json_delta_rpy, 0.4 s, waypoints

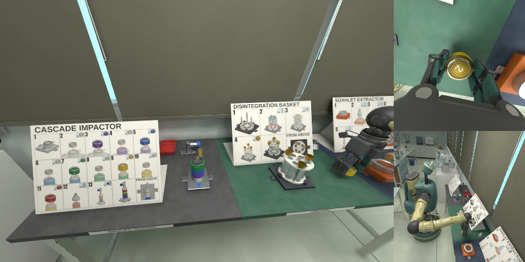R 631 -573 50, 1 0 -100, 19 -98 0, 53. Base. Camera 140 10 472, 85 12 -51, 14 -99 0

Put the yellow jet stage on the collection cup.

{"arm": {"position": {"x": -96.0, "y": 92.5, "z": 66.0}, "rotation": {"roll": 0.4, "pitch": 0.5, "yaw": -12.8}, "grip": 0.41}}
